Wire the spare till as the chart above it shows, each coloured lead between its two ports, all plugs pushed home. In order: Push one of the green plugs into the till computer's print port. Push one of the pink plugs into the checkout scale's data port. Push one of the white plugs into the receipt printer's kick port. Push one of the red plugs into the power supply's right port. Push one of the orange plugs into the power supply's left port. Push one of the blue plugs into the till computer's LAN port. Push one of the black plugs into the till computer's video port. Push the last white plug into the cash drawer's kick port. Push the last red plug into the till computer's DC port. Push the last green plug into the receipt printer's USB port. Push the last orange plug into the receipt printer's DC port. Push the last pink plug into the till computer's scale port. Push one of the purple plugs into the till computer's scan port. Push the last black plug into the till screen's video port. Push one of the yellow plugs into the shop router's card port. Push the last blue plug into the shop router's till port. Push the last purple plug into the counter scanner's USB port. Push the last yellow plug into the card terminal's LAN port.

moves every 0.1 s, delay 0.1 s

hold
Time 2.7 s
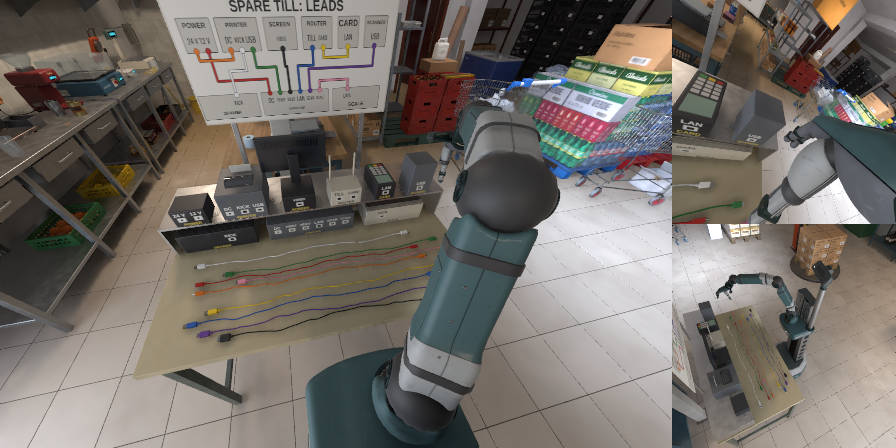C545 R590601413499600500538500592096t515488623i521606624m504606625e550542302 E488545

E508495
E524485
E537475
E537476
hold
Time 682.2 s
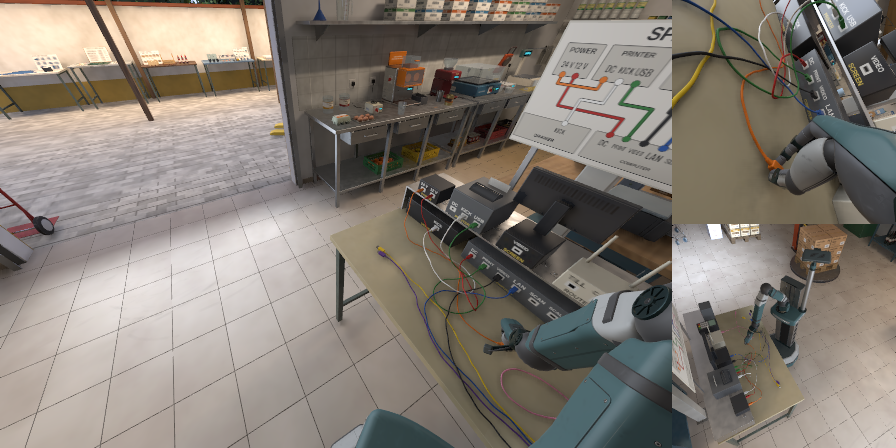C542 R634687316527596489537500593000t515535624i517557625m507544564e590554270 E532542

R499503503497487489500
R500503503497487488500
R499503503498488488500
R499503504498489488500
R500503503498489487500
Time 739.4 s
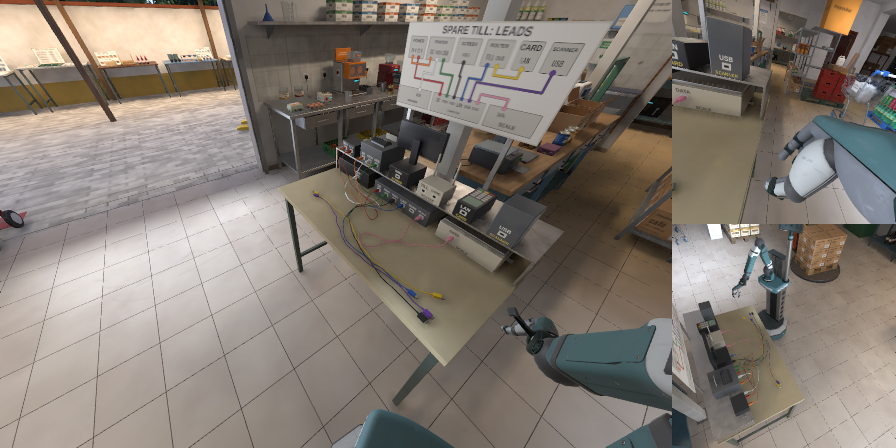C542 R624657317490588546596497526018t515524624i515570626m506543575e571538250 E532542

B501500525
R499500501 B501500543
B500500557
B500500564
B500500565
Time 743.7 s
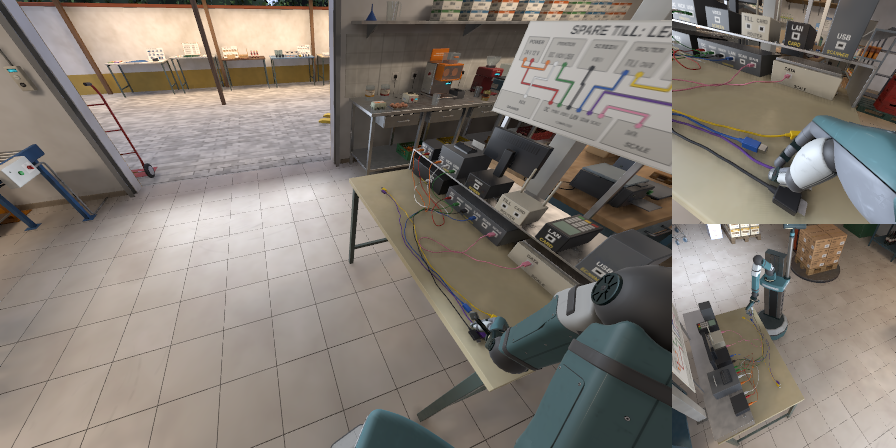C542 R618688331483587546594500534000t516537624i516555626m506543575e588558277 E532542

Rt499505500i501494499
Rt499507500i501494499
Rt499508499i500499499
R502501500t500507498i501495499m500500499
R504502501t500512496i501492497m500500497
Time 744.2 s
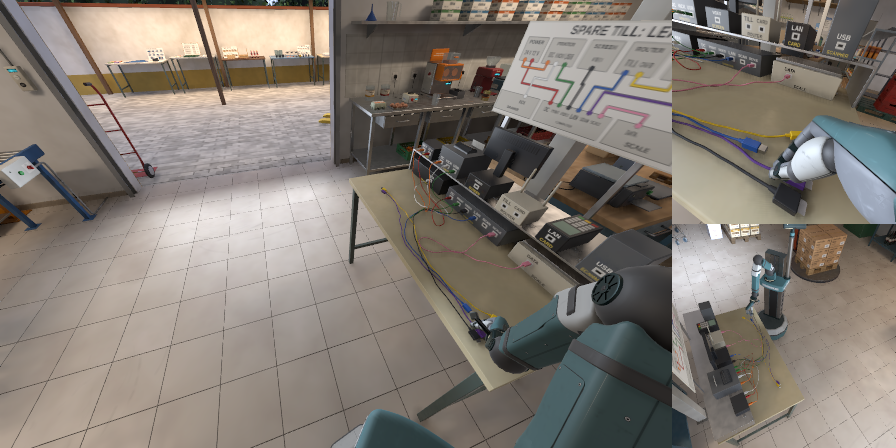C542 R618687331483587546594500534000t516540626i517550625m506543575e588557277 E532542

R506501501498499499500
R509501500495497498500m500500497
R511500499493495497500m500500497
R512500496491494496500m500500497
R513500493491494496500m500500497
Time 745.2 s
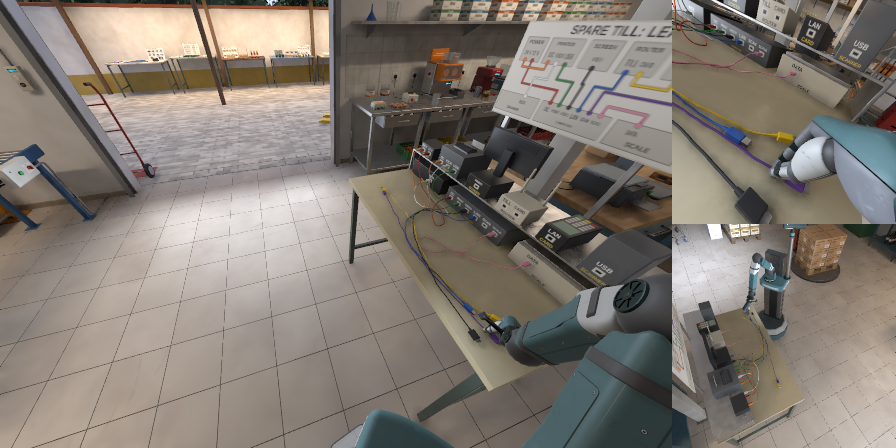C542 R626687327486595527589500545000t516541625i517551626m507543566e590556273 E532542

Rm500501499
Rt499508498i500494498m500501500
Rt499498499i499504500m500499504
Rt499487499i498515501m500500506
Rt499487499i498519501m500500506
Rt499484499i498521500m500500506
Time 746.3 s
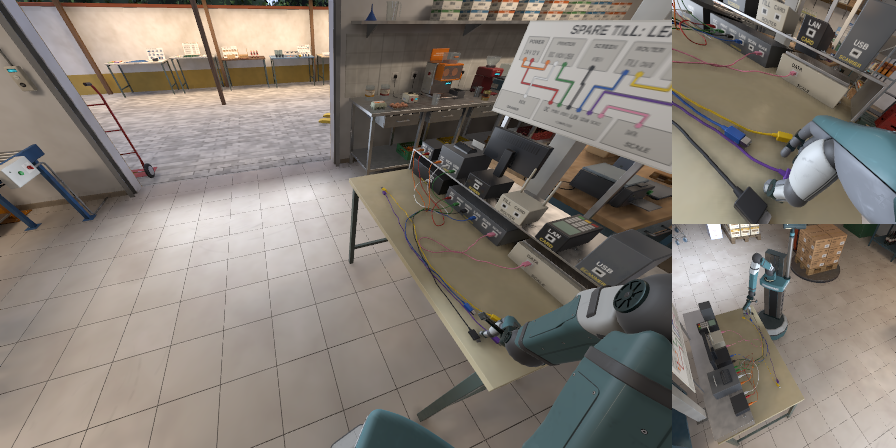C542 R626688326486595527589500545025t515520623i515576624m507544574e590556273 E532542

Rt500499500
Rt500501501i500497501
R501500497501501500500t501509499i501492498m500500499
R503499493501503500500t502522496i503480495m500500497
R505499490500503500500t503532490i504471489
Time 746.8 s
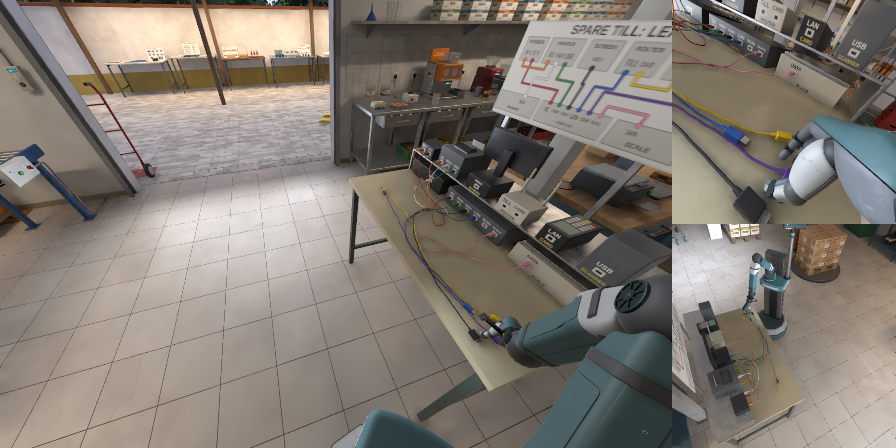C542 R626688326486595528590500544017t515523624i515567624m507544573e590556273 E532542

R506500487t502525492i503478492m500500497
R505501489498501499500t499486504i498516505m500500502
R503501494
hold
Rm499500502
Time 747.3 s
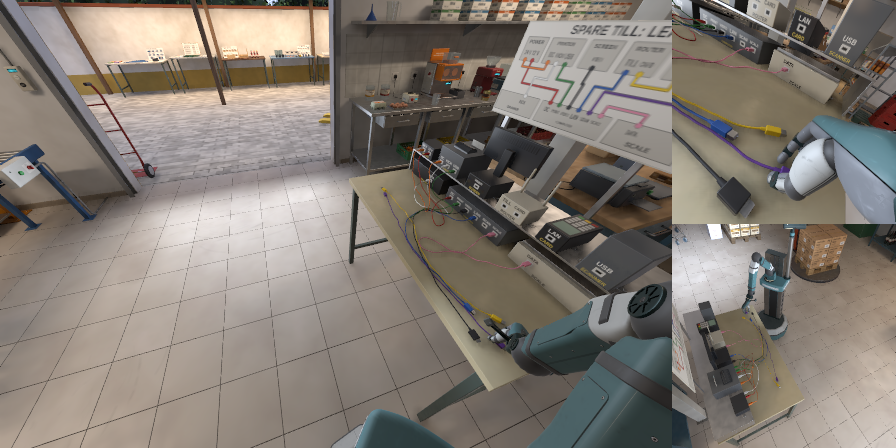C542 R628688321487595527591500542012t516528624i515566625m507544573e591555271 E532542

R500500500500500500500
R500500500i500501500
Rt499499500
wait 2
R501500495497497498500
R503500491494494497500
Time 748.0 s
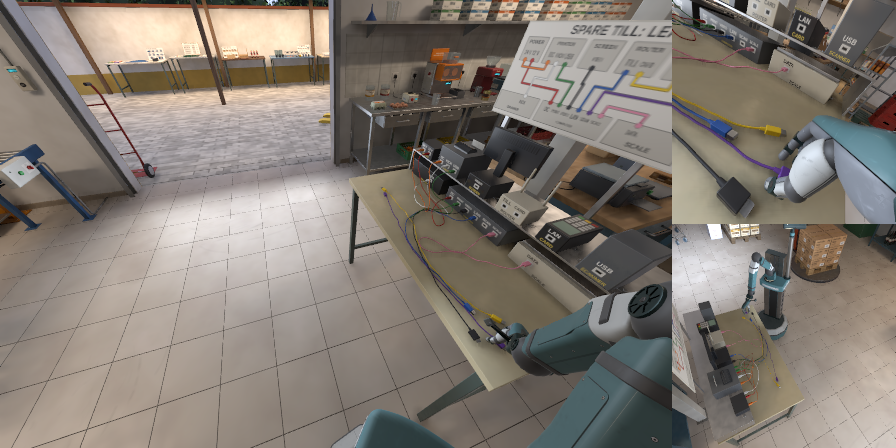C542 R628687321487595527591500542018t515524624i515569625m506544574e591555271 E532542

R503500491493493497500
R502500493495494497500
R501500495497497498500
R501500498
hold
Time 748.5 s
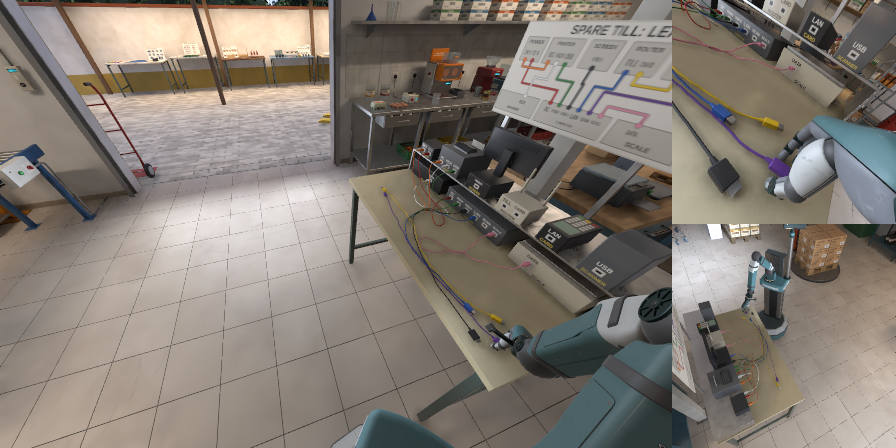C542 R629688317490598517586500551018t515524624i515569625m506544574e591554269 E532542

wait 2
Rt500505500i500495500
hold
Rt500505500i500495500
Rt500504500i500495500
Rt500504500i500495500
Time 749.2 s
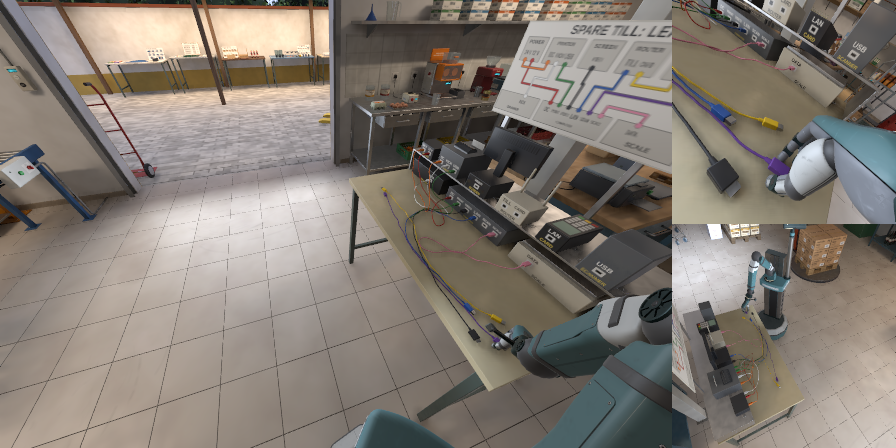C542 R630687317490598517586500551012t515528624i515565626m506544574e591554269 E532542

Rt500504500i500494500
Rt500504500i500494500
Rt500500499i500497500
Rt500504499i501495498m500500499
Rt501509497i502491496m501500497
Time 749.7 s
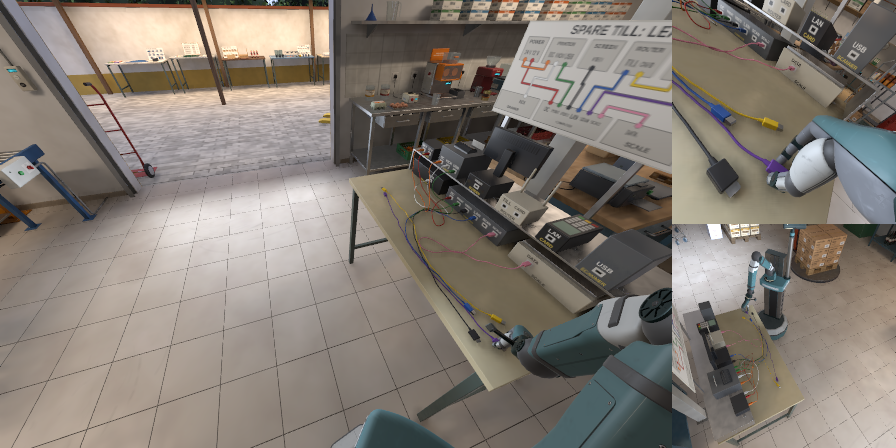C542 R630687317490598517586500551006t515531625i515560626m506544574e591554269 E532542

Rt501513497i502489496
Rm500500497
R501500500498496498500m500500497
R503500501494491496500m500500497
R504500501491487494500m500500497
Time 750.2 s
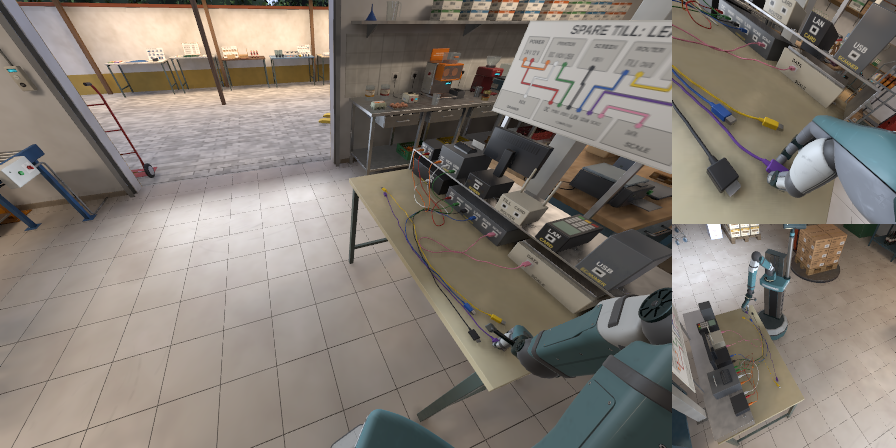C542 R630688317490598516585500552004t515532624i516559625m506544571e591554269 E532542

R504500501491485493500
R504500500492485493500m500500497
R504500500492485492500t501509497i501491497m500500497
R504500500492485492500t501505498i501494498m500500497
R503501500493485492500t500504499i500495499
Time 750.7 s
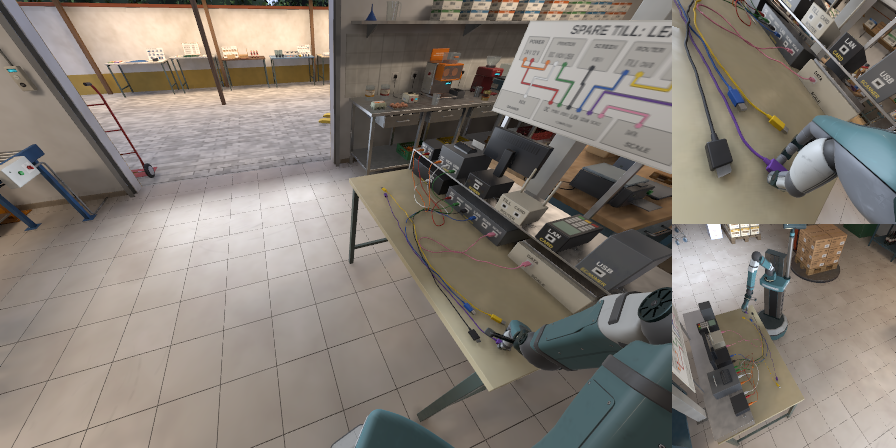C542 R632687316501600499569500573005t515532624i516559625m506544566e591554269 E532542

R503501500494485491500
R504501500494485490500t500506499
R504501500494486490500t500508498i501494498
R504501500495486490500t500509498i501493498
R503502499495486489500t500510497i501492497m500501499
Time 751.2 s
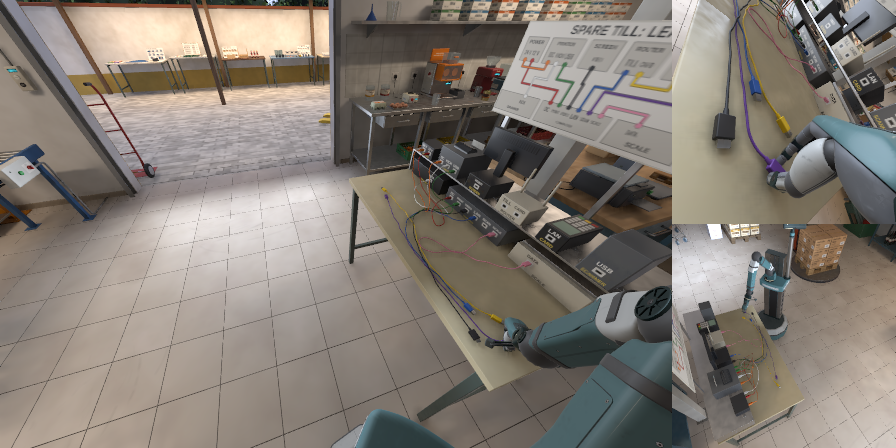C542 R635687316520598490546500589006t515531624i516559626m507544565e591554270 E532542

R503502498495486488500t501511497i502491497
R504502498496487488500t501510497i501492497m500501498
R504502498497488487500t501510497i502491497
R504503498497488486500t501511496i502490496
R504503498497488486500t501511497i502489496
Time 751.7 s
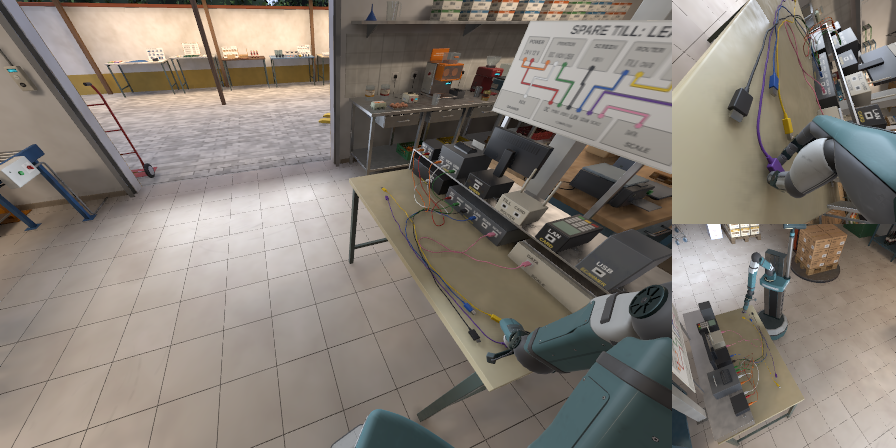C542 R638688316543590490523500597005t516532624i516559625m507545563e592555271 E532542

R505503497498489485500
R506504497499490484500
R506504497499491484500
R505504497499492484500
R506504497500493483500
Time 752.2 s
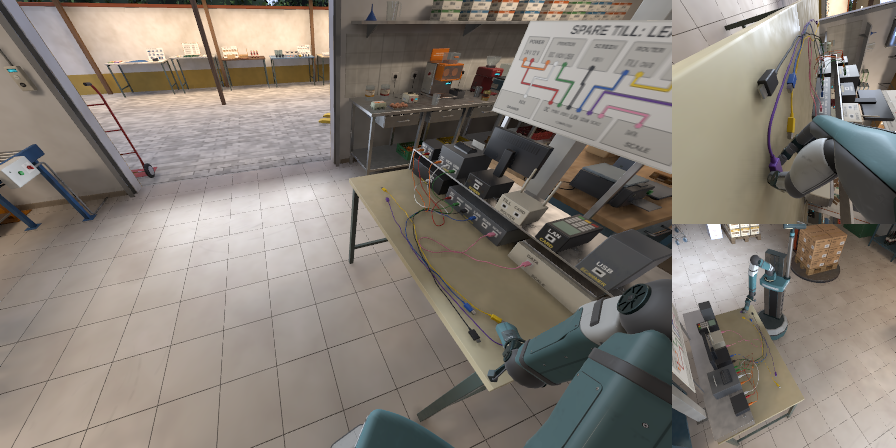C542 R641688315567574498504500600005t515532624i516559625m507545563e595560274 E532542

R507504497501493482500
R505503498501495486500
R503501498500498493500
hold
Rt501509497i501491497
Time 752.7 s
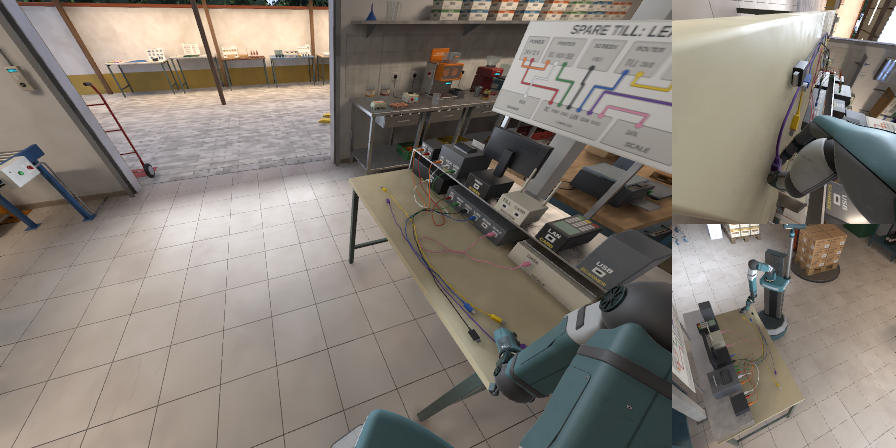C542 R644688314583555505494500600005t516532624i516559625m507545563e600568278 E532542

Rt500506499i500495499
R500501500t501508498i501492498m500499501
Rt501511497i502489497
Rt501512497i502488496
Ri502488496
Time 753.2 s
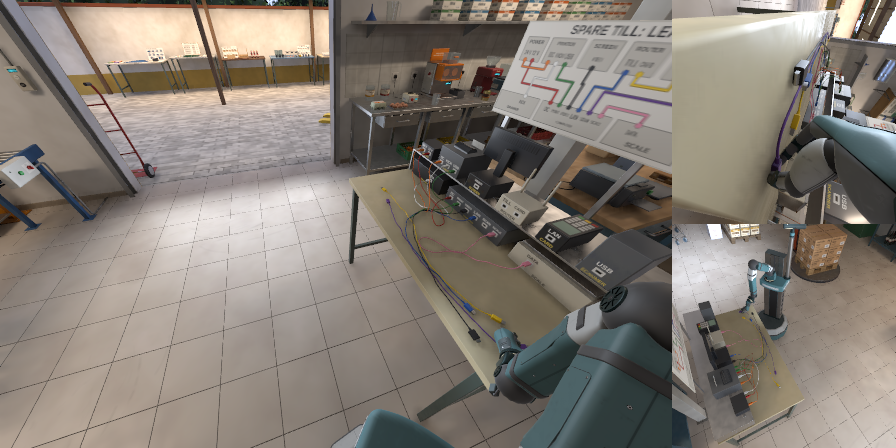C542 R644689314584555505494500600005t516532624i516559625m507545563e600568279 E532542

Rm500501499
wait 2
Rt501512496m499498503
hold
Rm499498503
Rm500497503
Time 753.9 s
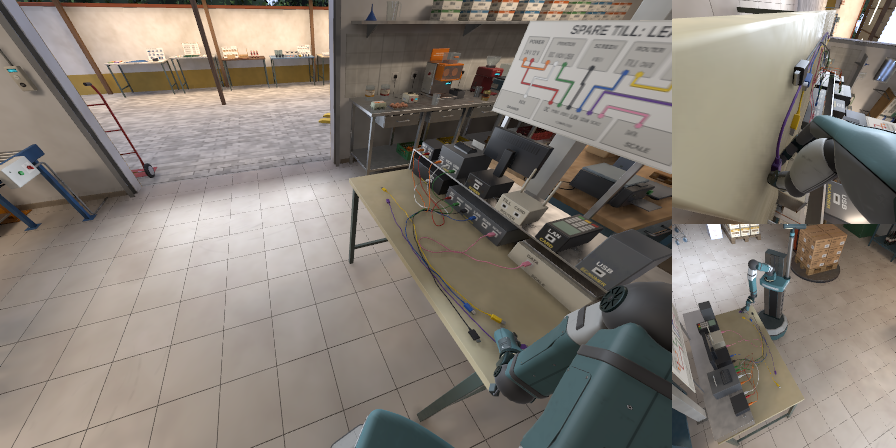C542 R644689314584555505494500600004t516532624i516559625m506543565e600568279 E532542

hold
Rm500497503
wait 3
Rt500506498i501494498m500499501
Rt501500500i500499500m500500499
Rt500498500i500502500m500500499
Rt500496500i499504500
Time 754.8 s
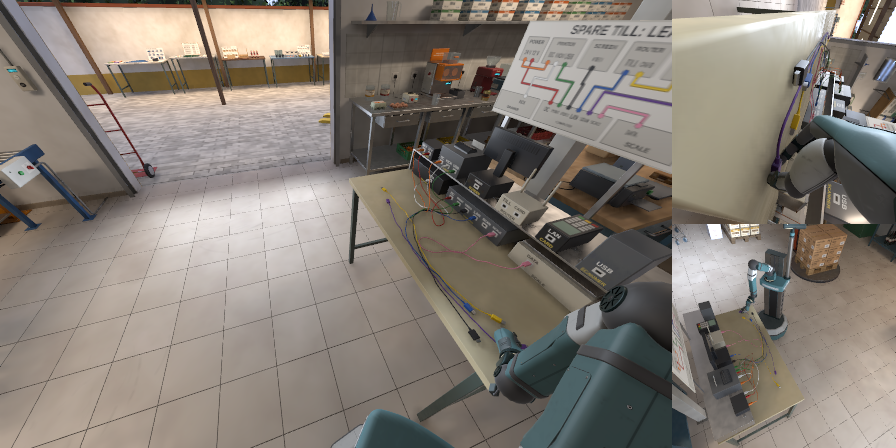C542 R644689314584555505494500600003t516531624i516560626m506539569e600568279 E532542

Rt500493500i500508500m500501501
Rt500493500i500509500
Rt500496500m500503504
Rt500500501
Rt500502500
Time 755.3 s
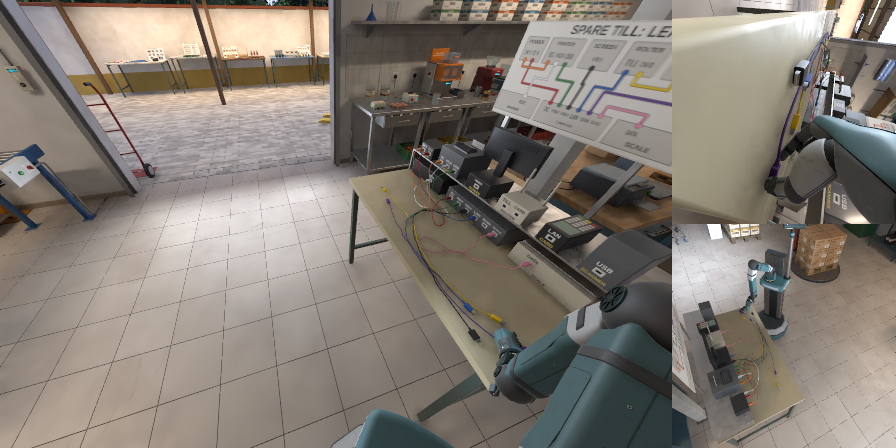C542 R644689314584555505494500600016t515524624i516569625m506541570e600568279 E532542

Ri499501500
Ri499500500m500501502
Ri499499500
R501499501501501503500t500503499i500496499m500501502
R502498501501504508500t500508498i501492498m500501499
R503497500501506513500t501512497i502488497m500500497
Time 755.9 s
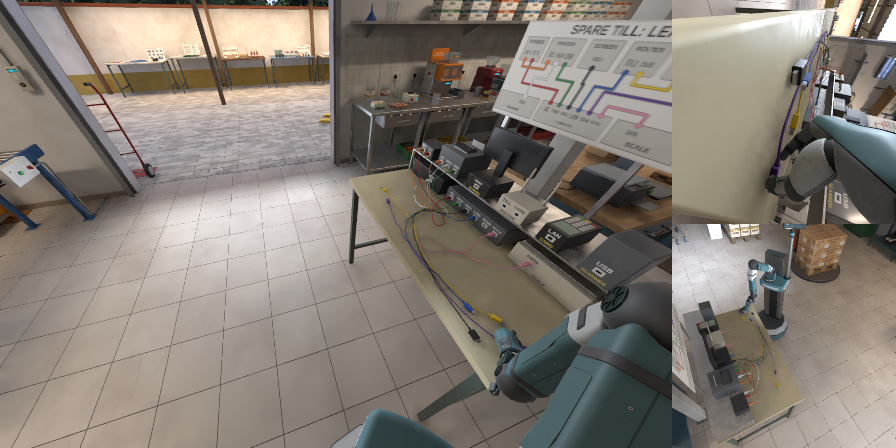C542 R644689314582557504495499600014t515527624i515568625m506543573e600568278 E532542

R503497500501507514500t501510498
R503497501500507514500t500503500i500497500m500500497
R503498501500508514500t500500501i500500501m500500497
R503498500500508514500t500499501i500501501m500500497
R503497501500509513500m500501498
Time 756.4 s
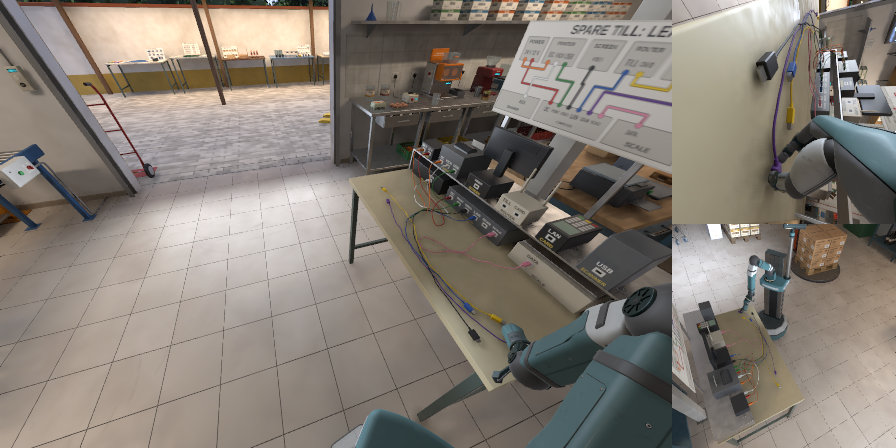C542 R645688314565576495509499600006t515532623i516563625m506543569e597561273 E532542

R502498501500507510500
R501499500500504505500t500497500i499502500m500501501
Rt500496500m500500502
R500500500500500500500i499502500m500500503
Rt500496500i500503500m500500505
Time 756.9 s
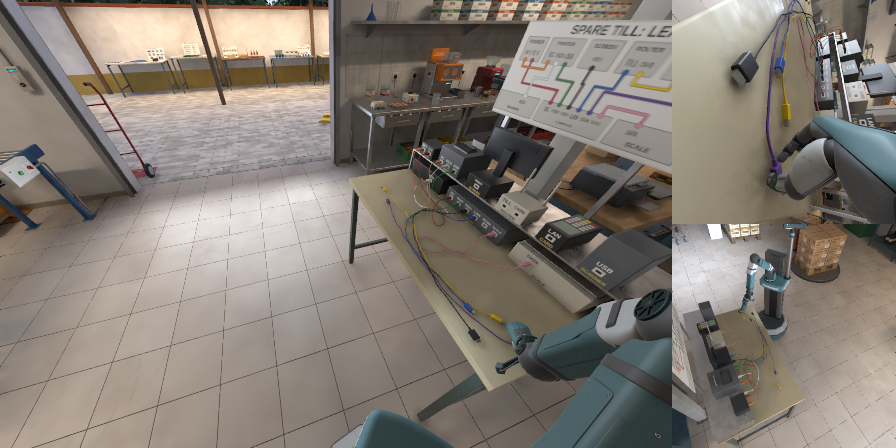C542 R645688314555583491517500599011t515529624i515565625m506544569e595558271 E532542

Rm500500505
Rm500499503
Rm500500502
hold
R501499500501502502500
R503499500502506506500
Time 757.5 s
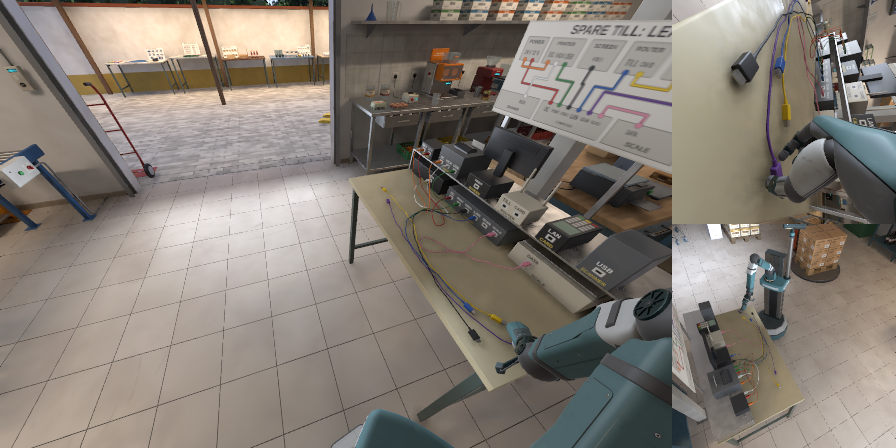C542 R645688314555583491517500599015t515526624i516568625m506543574e595558271 E532542

R505499499503509510500
R506499499503511511500
R506499500503511510500
R506499500503511510500
R505499500502508508500
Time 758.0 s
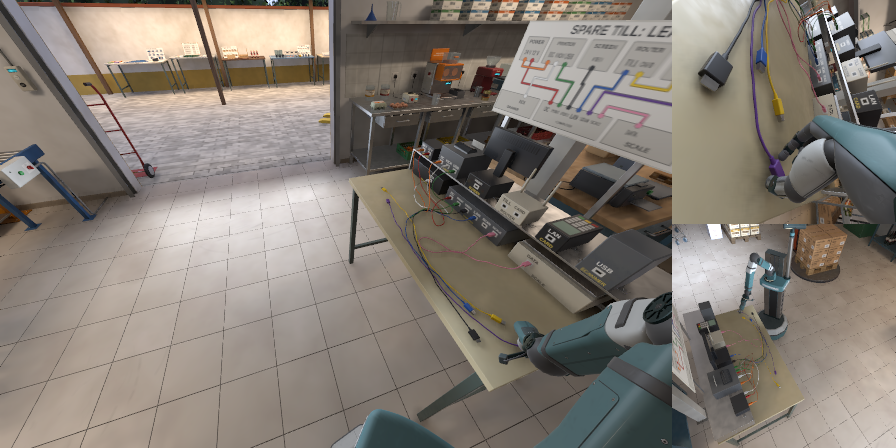C542 R647688313540591487533499595015t515526624i516568625m506543574e596557269 E532542

hold
R501500499500501501500
hold
hold
hold
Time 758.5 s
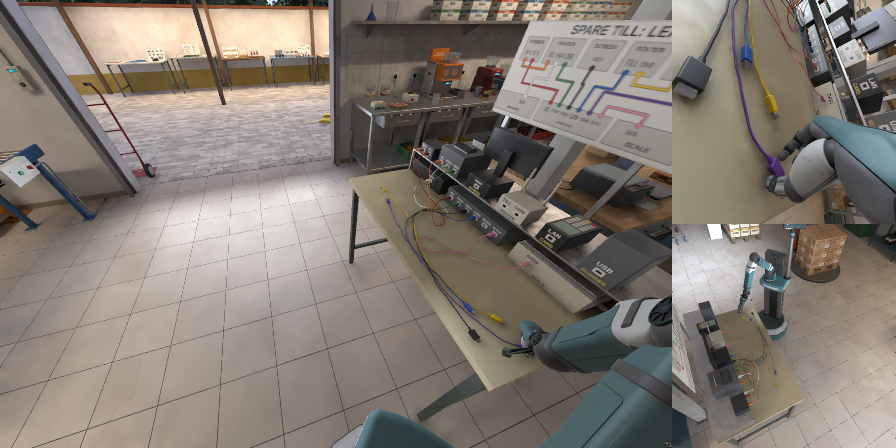C542 R648688313532594486540500592015t515526624i516568625m506543574e596557268 E532542

Rt500503500i499497500
hold
Ri500497500
Rt500503500i500496500
Ri500496500
Rt500503500i500496500
Ri501496500
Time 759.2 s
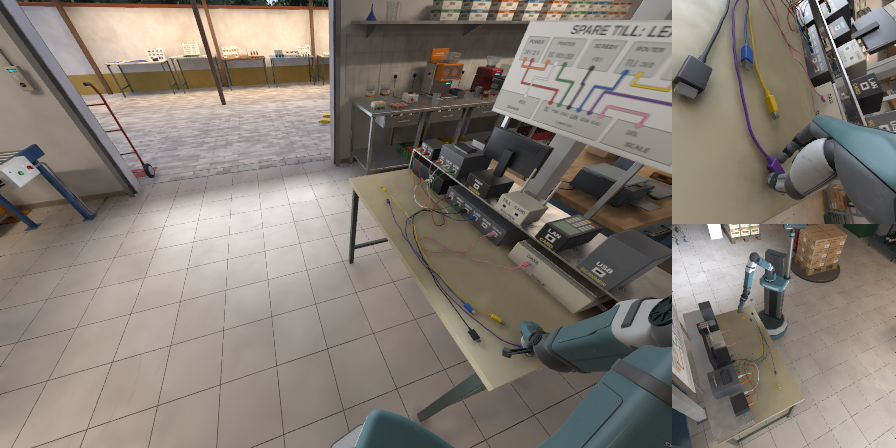C542 R648688313532594486540500592008t515530624i515563625m506543574e596557268 E532542

Rt500503500i501496500
Ri501495500
Ri500497499
Rt501506498i501493497m500500497
Rt501510497i501490496
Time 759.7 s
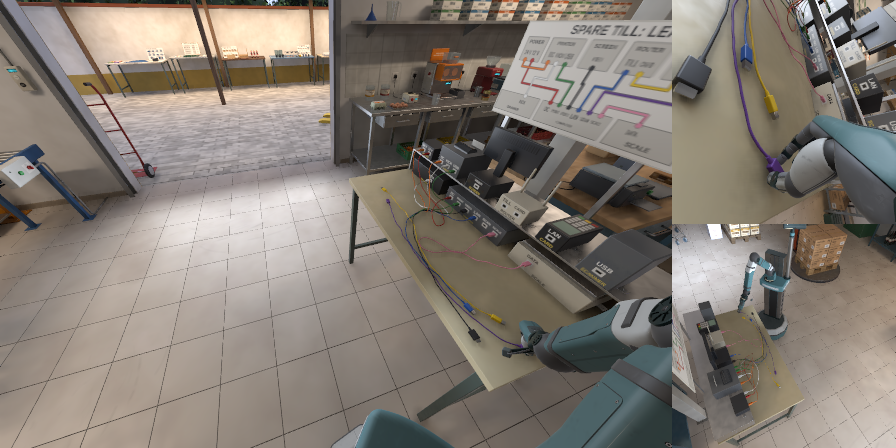C542 R648687313532594486540500592006t515531624i516560626m506543574e596556268 E532542

R499501501499497497500t501509497i501492497m500500497
R499501502498492493500t500505499i500496499m500500497
R498501502497488490500t500504499i500497499m500500497
R498502502496487488500m500500497
R498502503497488487500i501496499m500500497
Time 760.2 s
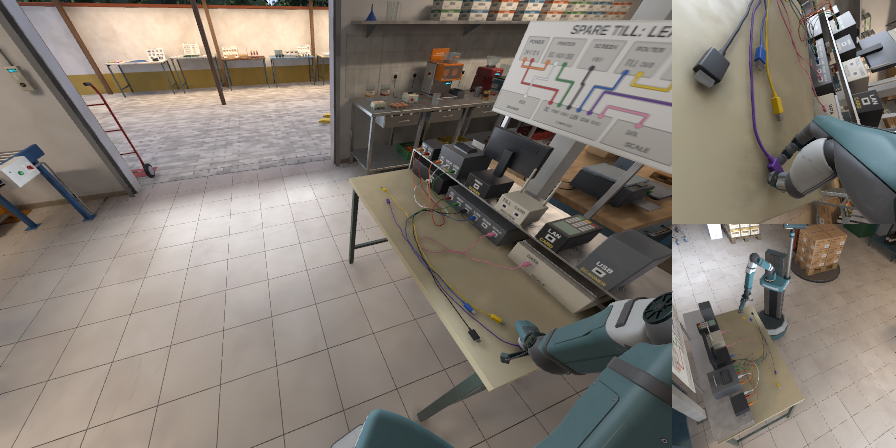C542 R648688314544589487528500596005t515532624i516560625m507544569e596557269 E532542

R498502503497488487500m500500497
R498503503498489486500t501506499i501494499m500500497
R498503502498490486500t501507498i501493498m500500497
R498503502499490485500t501509498i501493498
R499504503499491484500t501510497i501492497m500501498
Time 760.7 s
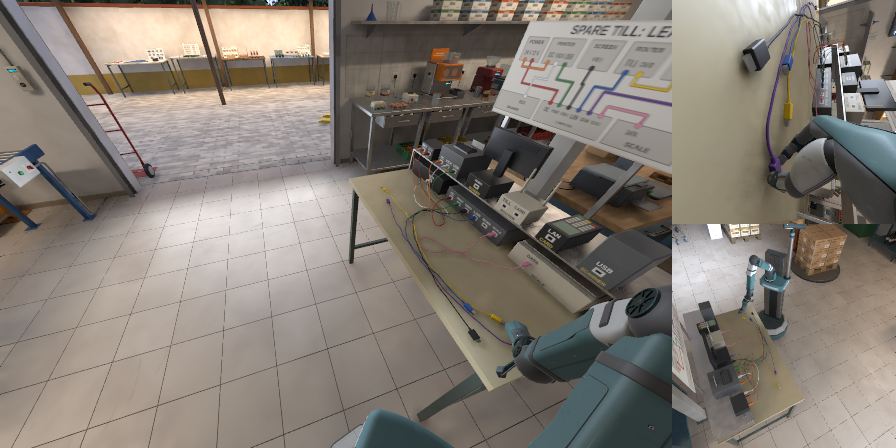C542 R648688316567574495508500600005t515532624i516559625m507544565e597560273 E532542

R499504503500491484500t501511497i501491497
R499503502500492484500
R499503502500494487500t502511497m500500499
hold
hold
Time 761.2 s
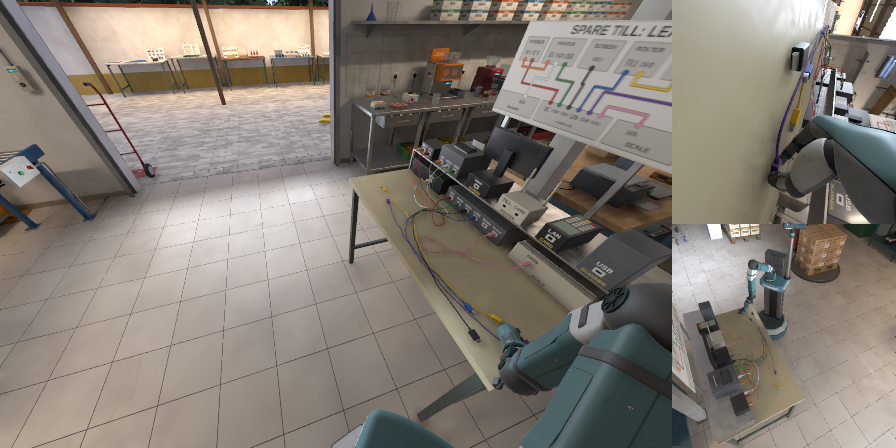C542 R648689317584555505494500600005t515532624i516559625m507545563e601568278 E532542

hold
Rt501510497i501492497
Rt502514495i502487495
Rt503519493i503483493
Rt503522492i504480492
Rt503524491i504478491
Rt504525490i504477490
Ri502476489
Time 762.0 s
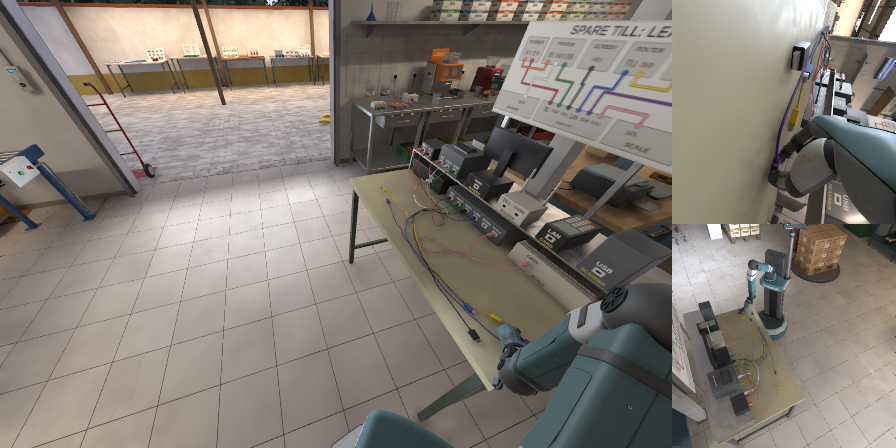C542 R648688317584554505494500600003t515533624i518559625m507545563e601568279 E532542

Rm499498503
hold
Rm499498503
Rt503524490m500497503
hold
Rm500497503
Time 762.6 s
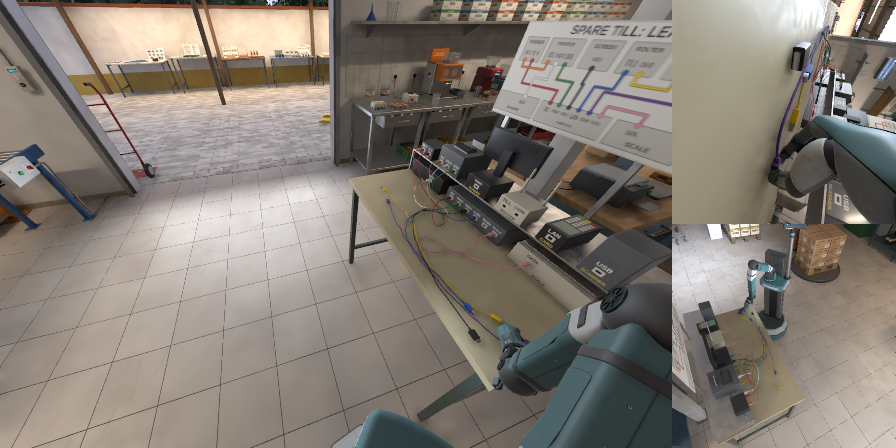C542 R648688317584554505494500600002t515534623i518559625m506542566e601568279 E532542

Rm500498503
hold
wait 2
Rt502517494i502483493m500498502
Rt501505499i501495499m500500501
Rt500499500i500501500m500500499
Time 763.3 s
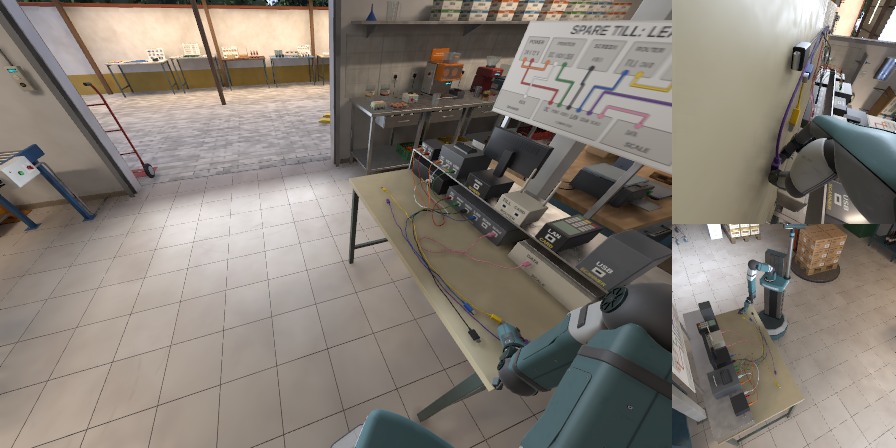C542 R648688317584554505494500600000t515534623i518559625m506537571e601568279 E532542

Rt500497500i499504500
Rt500495500i500506500m500501499
Rt500492500i499510500m500502501
Rt500492500i498511500m500502501
Rt500496500i497511500m500504503
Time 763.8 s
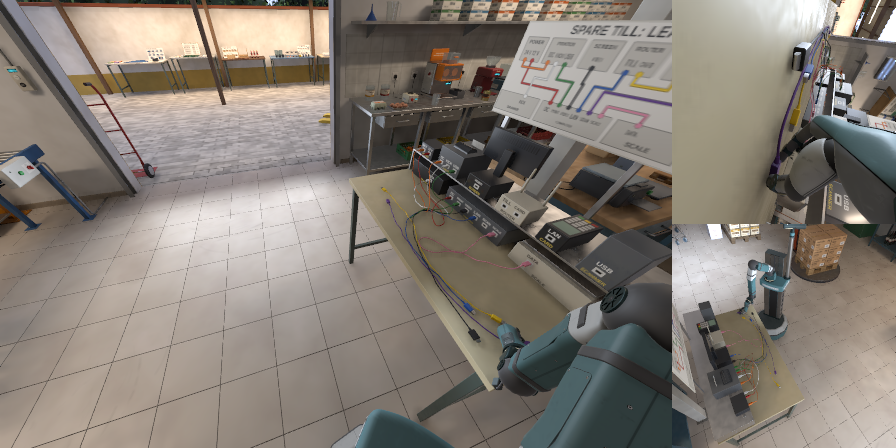C542 R648688317584554505494500600011t515526624i517565625m506539570e601569279 E532542

Ri498508500m500503503
Ri499502501m500503503
Ri500497501m500501501
Rm500501501
Ri500496500
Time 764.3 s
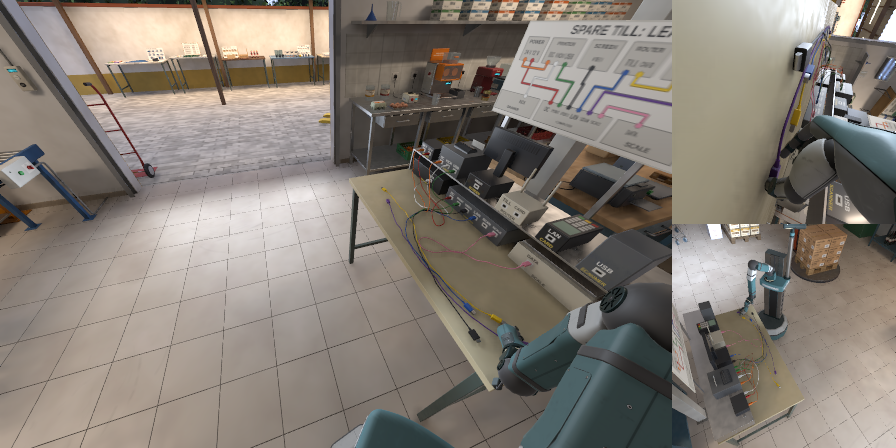C542 R648689317584555505494500600019t515524624i515573626m506543574e601569279 E532542

Ri500497500
R500500500501501501500
R501499500502504507500
R503498500502506512500
R503497500503508514500t501500501
R503497500503509515500
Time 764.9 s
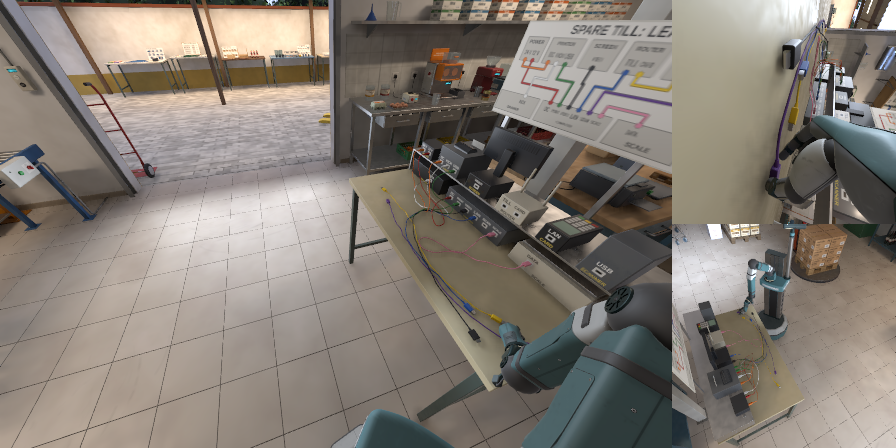C542 R648689317579562502499498600018t514524624i515570626m506543574e600566277 E532542

R503498500503509515500t502500501
R503498500503509514500
R503499500503510514500t503499500
R504499500503510514500t504499500
R503499500502510514500t505499500
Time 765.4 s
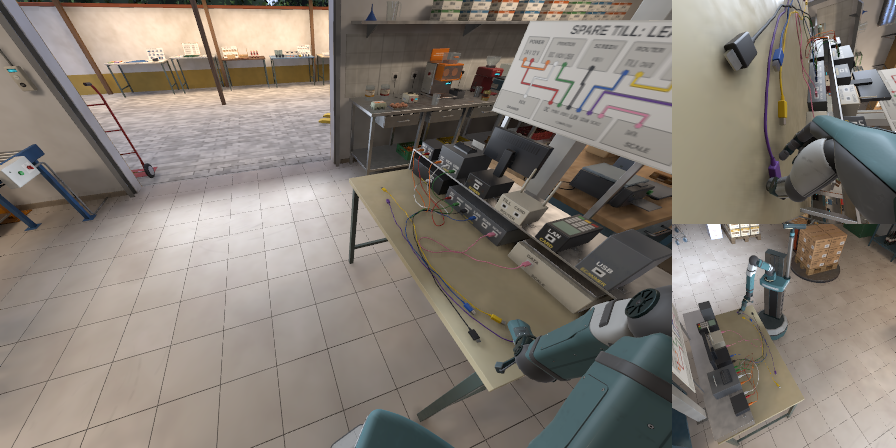C542 R650688317559580495517494598017t513525624i515570626m506543574e598561273 E532542

R503499500502511514500
R503499500502511513500t505498501
R504499500502511513500t505498501
R504500500502512513500t505498501
R503500500502511511500t505498500
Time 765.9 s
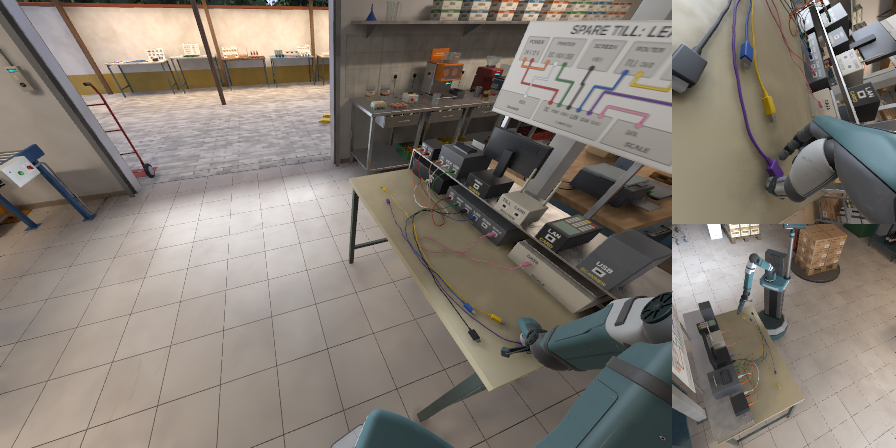C542 R651687316536593488537497593017t514525624i515570626m506543574e597558270 E532542

R502500500501507506500
hold
Rt502499500
R499501501500500500500t501499500
hold
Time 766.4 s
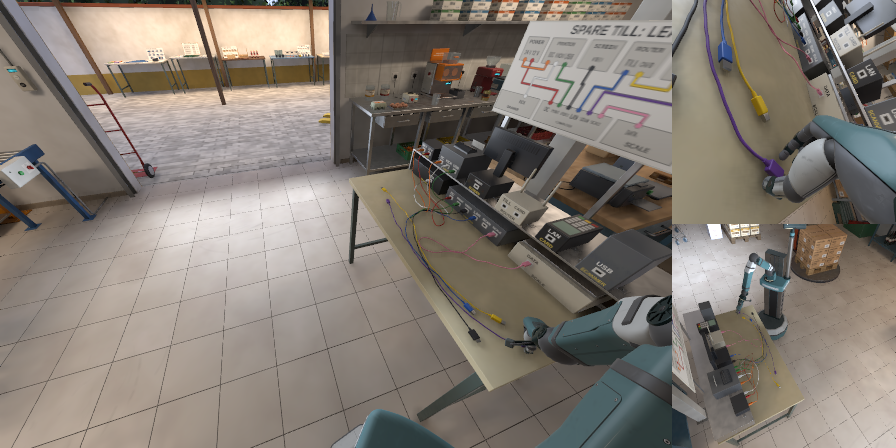C542 R651687316525596487547500588018t518523624i515570626m506543574e597558269 E532542

R500501500t500499500
Rt500500501
Rt499500500
hold
R499501498
R499501497t498500500
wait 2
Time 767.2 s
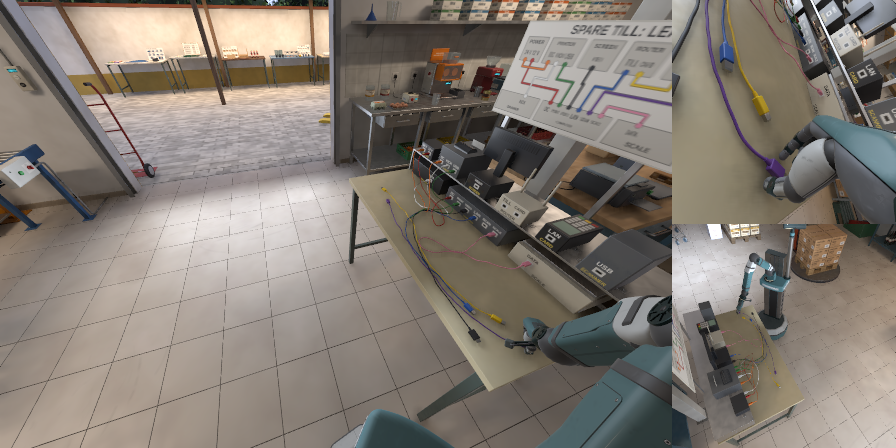C542 R651687316525596487547500588018t516523624i515570626m506543574e597557269 E532542

Rt500501500i501497499
Rt500505500i501493500
Ri500494500
R500500500t500505500i500495500
Rt500504500i500493500
Rt500504500i501493500
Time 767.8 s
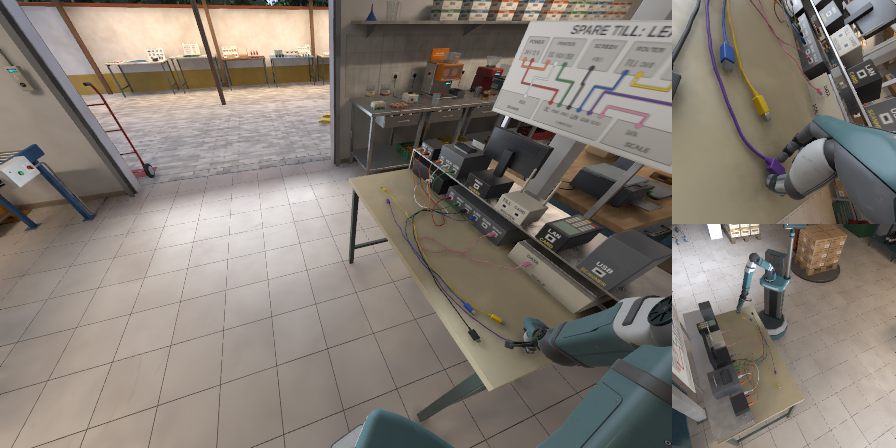C542 R650687315525596487547500588011t515528624i515565626m506543574e597557269 E532542

Rt500504500i501493500
Rt500504500i501492499
Rt500502499i501495498
Rt500506498i501491497m500500498
Rt501511497i502488496m500500497
